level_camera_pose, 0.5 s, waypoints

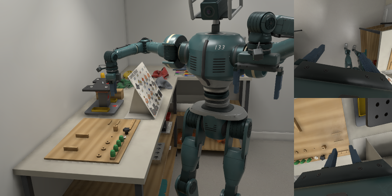R -212 489 1564, -1 100 1, 17 -1 99, 38. L 325 281 846, 0 100 0, -81 0 58, 110. Base. Camera 673, -1 32 95, 100 4 0
R447622641499600501517499599038 L581570461500600500419500558110 B500500500

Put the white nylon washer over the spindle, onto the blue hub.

R459642597499600500517500599038
